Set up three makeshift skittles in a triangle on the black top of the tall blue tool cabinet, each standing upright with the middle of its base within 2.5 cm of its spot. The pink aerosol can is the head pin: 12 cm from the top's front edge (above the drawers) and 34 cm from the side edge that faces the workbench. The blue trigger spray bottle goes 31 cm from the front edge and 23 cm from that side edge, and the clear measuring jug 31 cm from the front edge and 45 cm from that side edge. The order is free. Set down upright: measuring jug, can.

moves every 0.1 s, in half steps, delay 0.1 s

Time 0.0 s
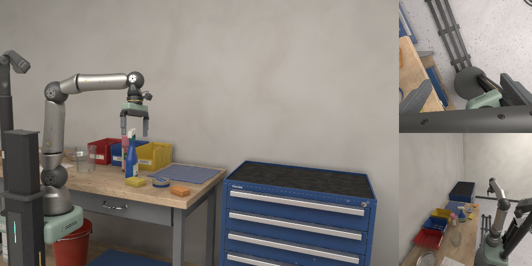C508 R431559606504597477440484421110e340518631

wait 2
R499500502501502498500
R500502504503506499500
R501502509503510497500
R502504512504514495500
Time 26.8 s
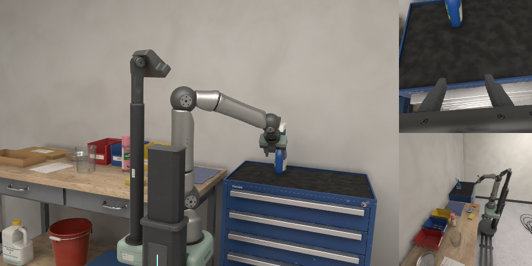C508 R581584621527571565592500462062e480518569

R473536405
R475534412497498501500
R482526432497496501500
R489518457
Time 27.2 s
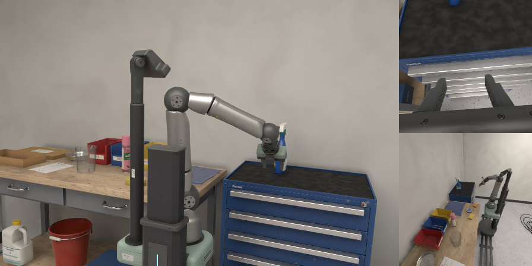C508 R577590605525572565593500464062e477518568

R496508479
hold
hold
hold
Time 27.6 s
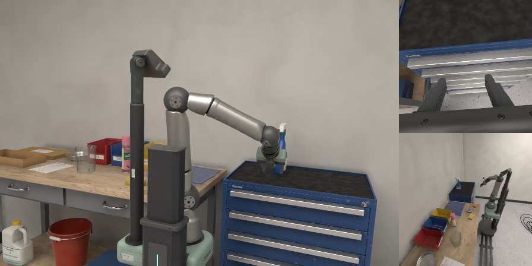C508 R576591602525572564593500464062e476518568

hold
B500503500
B500506500
B500511500
B500515500
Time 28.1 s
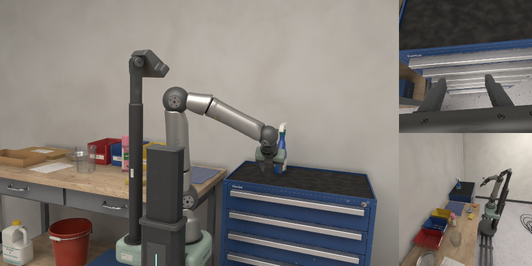C508 R574591603524573564593500464062e474518569

B500520500
B500524500
B500528499
B500531499
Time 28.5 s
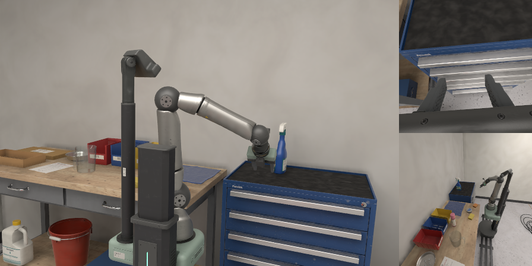C508 R564591607525573564593500464062e465518572

B500535500
B500539500
B500543499
B500547499
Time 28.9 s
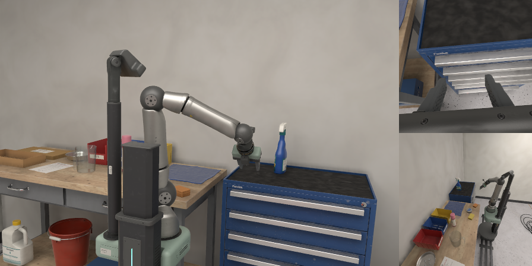C508 R549591613525573564593500464062e449518579

B500550500
B499553500
B499556499
B500559499
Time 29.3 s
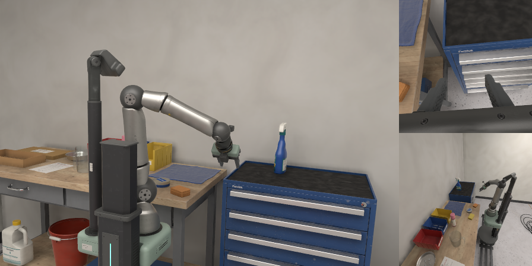C508 R524591622525573564593500464062e427518587

B500562499
B500564500
B499566500
B499567499
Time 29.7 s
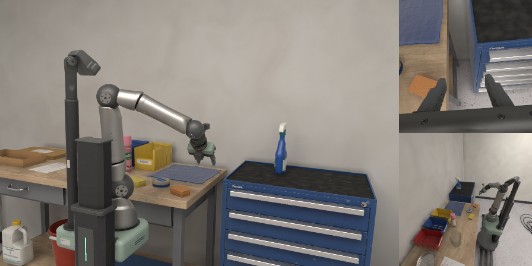C508 R500591631525573564593500464062e400518597

B500569499
B499571499
B499572499
B500573499
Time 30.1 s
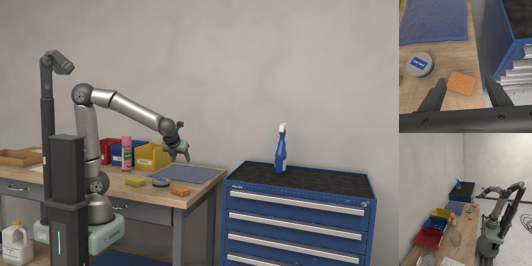C508 R467591643525573564593500463062e371518608

B499574499
B499574499
R500500500 B499573500
B499573500
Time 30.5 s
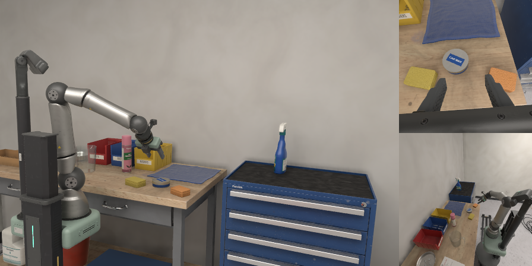C508 R441591654525573564593500463062e340518620

B499573499
B499573499
B499572499
B499571499
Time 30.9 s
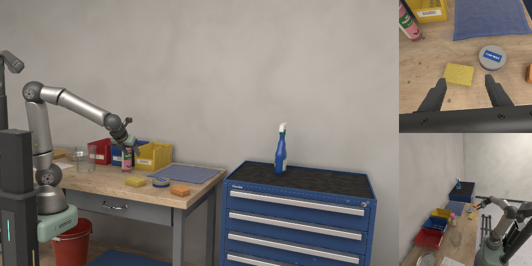C508 R410591665525573564593500463062e310518632

B499569499
B498568499
B499566500
B499564500
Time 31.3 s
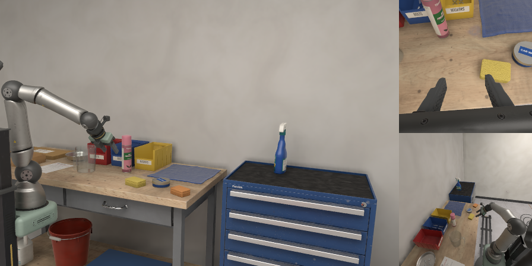C508 R382591676526572564593500463062e282518643

B499561499
B499558499
B498555499
B499552500
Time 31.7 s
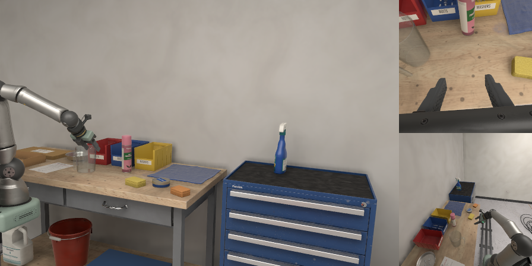C508 R358591685526573564593500462062e257518652

B500550500
B499547499
B499543499
B499539500
